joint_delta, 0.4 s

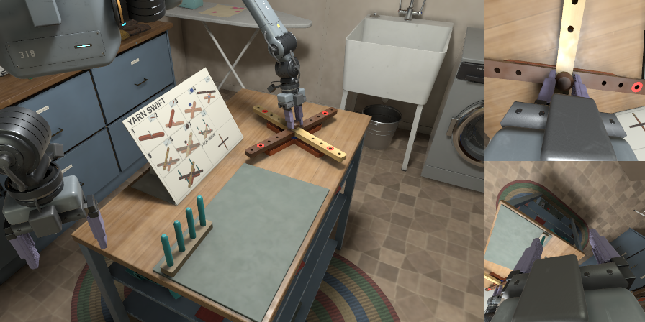R joints 83 -15 5 11 -64 -98 78, 659 -10 330, 0 0 -100, 0 -100 0, 94. L joints 72 119 -128 94 -20 8 83, 99 700 76, 27 7 -96, 28 -96 1, 34. Torso joints 789. Base. Camera 1119 132 789, -75 26 -61, 35 94 -3

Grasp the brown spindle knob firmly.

R500500500500501500499500 L497496510502481490522513 B500500500
